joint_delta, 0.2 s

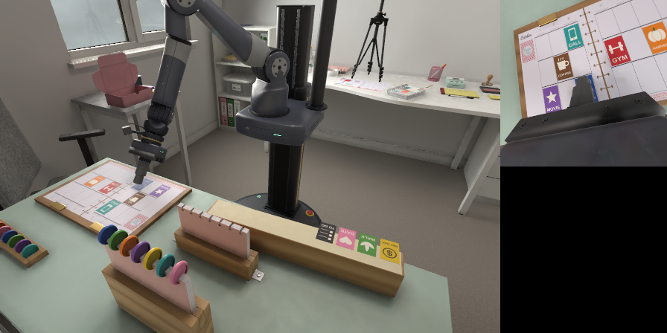R joints 33 59 96 116 22 36, 546 -223 815, 63 0 -78, -1 -100 0, 0. Torso joints 540. Base. Camera 977 420 1293, -74 -41 -53, -48 88 -1

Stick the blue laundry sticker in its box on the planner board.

R495514483502497502500 B500500500
